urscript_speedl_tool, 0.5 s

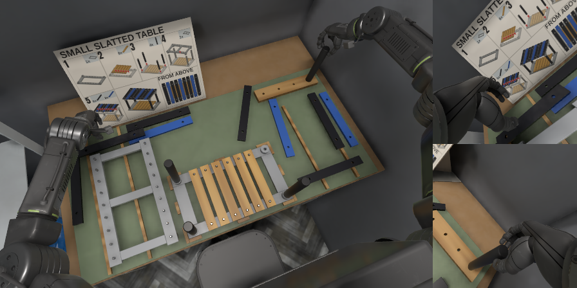R 382 650 624, 0 100 0, -51 0 86, 28, tips 13 17 104, 20 59 106, 5 58 106, -8 34 55, -18 33 50. L -357 710 340, 0 100 0, 35 0 -94, 38, tips 13 -14 104, 20 -65 105, 6 -64 105, -9 -34 55, -19 -34 49. Base. Camera 847, 2 92 38, 100 -2 0

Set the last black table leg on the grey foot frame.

speedl(in_tool([0.001, 0.000, 0.011, 0.00, 0.00, -0.04]), a=5) # right
rq_move(239) # right
set_thumb([0.000, 0.004, 0.000]) # right
set_index([0.000, -0.009, 0.000]) # right
set_middle([0.000, -0.015, 0.000]) # right
set_ring([0.000, 0.000, 0.000]) # right
set_little([0.000, 0.000, 0.000]) # right
speedl(in_tool([0.000, 0.000, 0.000, 0.00, 0.00, 0.00]), a=5) # left
rq_move(135) # left
set_thumb([0.000, 0.000, 0.000]) # left
set_index([0.000, 0.000, 0.000]) # left
set_middle([0.000, 0.000, 0.000]) # left
set_ring([0.000, 0.000, 0.000]) # left
set_little([0.000, 0.000, 0.000]) # left
set_base([0.000, 0.000, 0.000])
